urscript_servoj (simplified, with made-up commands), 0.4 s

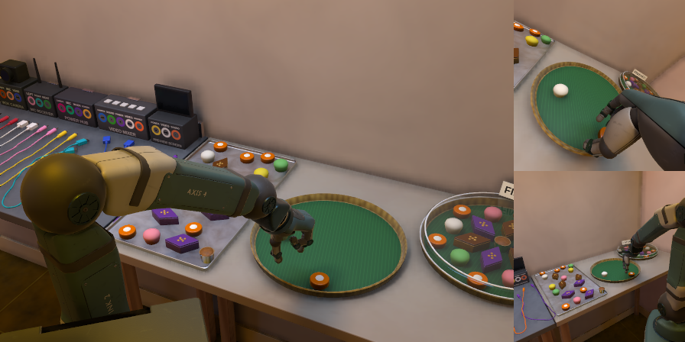R joints 58 -11 135 20 13, 291 -329 75, 12 8 -99, 36 -93 -3, 24, tips 15 20 124, 15 74 125, 6 43 74. Torso joints 477. Base. Camera -579 -85 849, 82 -17 -54, -22 -97 -3
servoj([1.0148, -0.1895, 2.3567, 0.3435, 0.2346])
rq_move(192)
set_thumb([0.015, 0.020, 0.124])
set_index([0.015, 0.074, 0.125])
set_middle([0.006, 0.043, 0.074])
set_torso([0.477])
set_base([0.000, 0.000, 0.0000])

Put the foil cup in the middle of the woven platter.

servoj([0.8019, -0.2298, 2.3683, 0.4258, 0.1345])
rq_move(188)
set_thumb([0.015, 0.018, 0.124])
set_index([0.015, 0.075, 0.125])
set_middle([0.006, 0.044, 0.074])
set_base([0.000, 0.000, 0.0002])
